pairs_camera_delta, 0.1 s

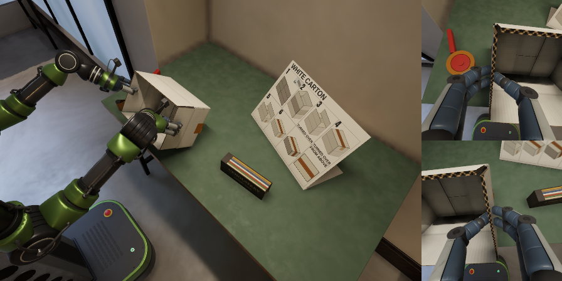R -127 -55 846, 48 5 88, 70 59 -41, 0, tips 0 -7 145, 12 8 147, -12 8 147. L -308 -208 956, 49 5 87, 69 59 -42, 0, tips 0 8 144, 12 -8 146, -12 -7 146. Base. Camera 855, 0 -58 -81

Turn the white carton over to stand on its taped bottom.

R: position x=+9 y=-13 z=-4 rotation rx=-7.5 ry=-6.1 rz=+4.4 thumb thumb_x=+0 thumb_y=+15 thumb_z=-8 index index_x=+0 index_y=-12 index_z=-5 middle middle_x=+0 middle_y=-12 middle_z=-5 | L: position x=+8 y=-13 z=-4 rotation rx=-7.5 ry=-6.6 rz=+4.7 thumb thumb_x=+0 thumb_y=-13 thumb_z=-7 index index_x=+0 index_y=+12 index_z=-6 middle middle_x=+0 middle_y=+11 middle_z=-5 | base forward=+0 left=+0 turn_left=+0.0
